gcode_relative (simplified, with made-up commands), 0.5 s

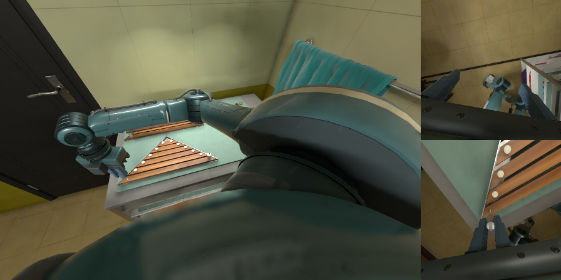R 459 -50 74, 1 0 -100, -78 -62 0, 14. L 302 435 238, 1 0 -100, 52 -85 0, 110. Base. Head -51 48. Camera 79 -61 502, 42 -52 -75, -78 -63 0

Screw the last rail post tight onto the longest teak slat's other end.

T1 G91 G1 X2.5 Y-2.5 Z-5.5 A-0.1 B0.0 C0.2 S0.0
